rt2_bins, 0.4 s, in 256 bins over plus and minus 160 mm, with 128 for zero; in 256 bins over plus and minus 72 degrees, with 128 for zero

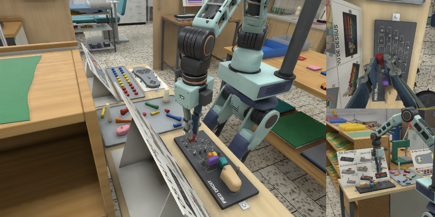R 473 278 978, -10 -4 -99, -94 -32 11, 15. Base. Camera 764 697 1389, -34 -76 -55, -92 39 3

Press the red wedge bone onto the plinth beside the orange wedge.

0 117 168 121 128 128 92 237 128 128 128
